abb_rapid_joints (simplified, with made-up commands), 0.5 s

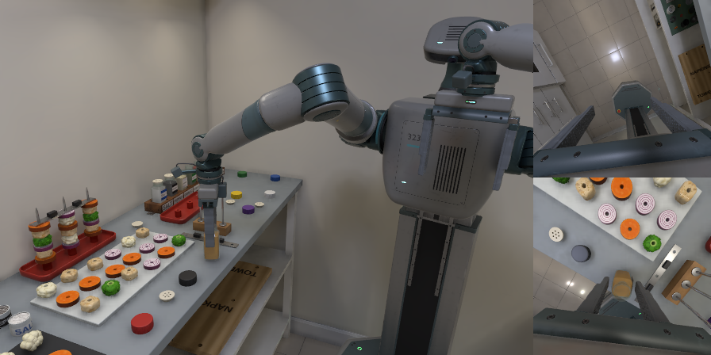R joints 112 -14 119 112 -102 -61 -40, 505 -463 66, 0 0 -100, -77 -64 0, 60. L joints 116 29 -71 129 -52 98 -73, 349 95 329, 0 0 -100, 0 -100 0, 128. Torso joints 709. Base. Camera 1161 208 563, -76 -56 -32, -60 80 2
T_ROB_R: MoveAbsJ [111.6,-13.7,119.3,112.5,-102.0,-60.9,-40.2], v10, fine, tool0;
T_ROB_R: g_MoveTo 60.3;
T_ROB_L: MoveAbsJ [115.5,28.8,-70.7,129.4,-52.5,98.1,-72.7], v10, fine, tool0;
T_ROB_L: g_MoveTo 128.0;
Set_torso [708.8];
Set_base [0.0,0.0,0.0];

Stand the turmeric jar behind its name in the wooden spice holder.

T_ROB_R: MoveAbsJ [111.4,-13.7,119.3,112.4,-101.9,-60.9,-40.1], v10, fine, tool0;
T_ROB_R: g_MoveTo 35.3;
